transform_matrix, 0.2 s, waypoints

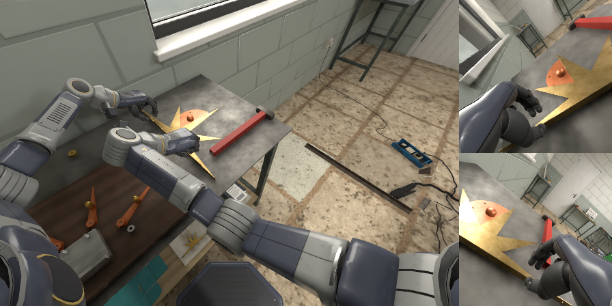R 496 140 43, 18 -16 -97, 69 -68 24, 19, tips 15 30 125, 24 64 126, 7 64 125, -10 40 66, -21 39 59. L 666 311 44, 18 -17 -97, -69 68 -24, 19, tips 15 -30 124, 23 -64 125, 6 -64 125, -10 -40 66, -21 -39 59. Base. Head 0 53. Camera 108 3 542, 60 0 -80, 0 -100 0
right matrix: 0.704 0.687 0.180 0.496 0.710 -0.685 -0.162 0.140 0.012 0.242 -0.970 0.043; gripper: 0.019; thumb: 0.015 0.030 0.125; index: 0.024 0.064 0.126; middle: 0.007 0.064 0.125; ring: -0.010 0.040 0.066; little: -0.021 0.039 0.059
left matrix: -0.702 -0.690 0.179 0.666 -0.712 0.682 -0.165 0.311 -0.008 -0.244 -0.970 0.044; gripper: 0.019; thumb: 0.015 -0.030 0.124; index: 0.023 -0.064 0.125; middle: 0.006 -0.064 0.125; ring: -0.010 -0.040 0.066; little: -0.021 -0.039 0.059
base: 0.000 0.000 0.000
head: 0.001 0.920

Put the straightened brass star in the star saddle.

right matrix: 0.705 0.686 0.181 0.496 0.709 -0.686 -0.163 0.140 0.012 0.243 -0.970 0.025; thumb: 0.015 0.030 0.124; index: 0.024 0.063 0.126; ring: -0.010 0.040 0.065
left matrix: -0.702 -0.690 0.179 0.665 -0.712 0.682 -0.166 0.311 -0.008 -0.244 -0.970 0.026
